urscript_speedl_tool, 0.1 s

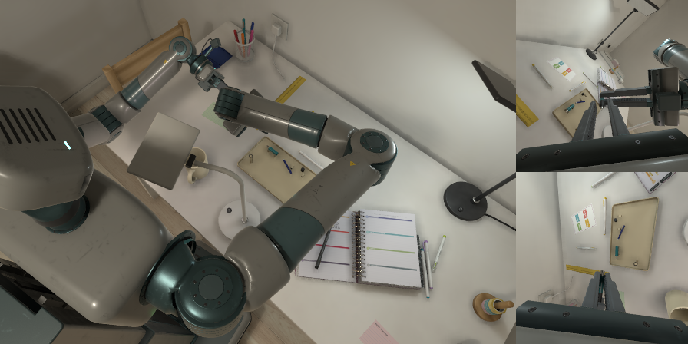R 12 913 607, 28 87 40, -67 47 -57, 12. L -31 898 646, 74 37 -56, -5 -80 -60, 26. Base. Camera 1120, 1 90 43, 100 -1 0

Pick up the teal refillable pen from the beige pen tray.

speedl(in_tool([-0.042, 0.002, -0.015, 0.00, 0.00, 0.00]), a=5) # right
rq_move(255) # right
speedl(in_tool([0.000, 0.000, 0.000, 0.00, 0.00, 0.00]), a=5) # left
rq_move(203) # left
set_base([0.000, 0.000, 0.00])
